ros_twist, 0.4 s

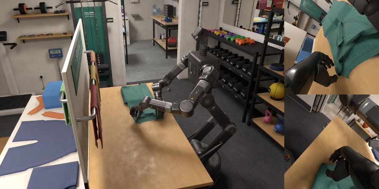R 362 122 847, 0 0 -100, -3 100 0, 30, tips 15 24 124, 21 69 126, 4 70 125, -12 70 121, -28 72 109. L 573 149 848, 31 3 -95, -25 97 -4, 30, tips 15 -24 124, 21 -69 125, 4 -70 125, -12 -70 121, -28 -72 109. Base. Camera 679 1729 1837, -9 -89 -44, -99 12 -3

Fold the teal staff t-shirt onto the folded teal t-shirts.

right_twist: {linear: {x: 0.000, y: 0.000, z: -0.004}, angular: {x: 0.00, y: 0.00, z: 0.00}}
right_gripper: {position: 0.030}
right_thumb: {thumb_x: 0.000, thumb_y: 0.000, thumb_z: 0.000}
right_index: {index_x: 0.000, index_y: 0.000, index_z: 0.000}
right_middle: {middle_x: 0.000, middle_y: 0.000, middle_z: 0.000}
right_ring: {ring_x: 0.000, ring_y: 0.000, ring_z: 0.000}
right_little: {little_x: 0.000, little_y: 0.000, little_z: 0.000}
left_twist: {linear: {x: -0.001, y: 0.000, z: -0.005}, angular: {x: 0.00, y: 0.00, z: 0.00}}
left_gripper: {position: 0.030}
left_thumb: {thumb_x: 0.000, thumb_y: 0.000, thumb_z: 0.000}
left_index: {index_x: 0.000, index_y: 0.000, index_z: 0.000}
left_middle: {middle_x: 0.000, middle_y: 0.000, middle_z: 0.000}
left_ring: {ring_x: 0.000, ring_y: 0.000, ring_z: 0.000}
left_little: {little_x: 0.000, little_y: 0.000, little_z: 0.000}
cmd_vel: {linear: {x: 0.000, y: 0.000}, angular: {z: 0.000}}
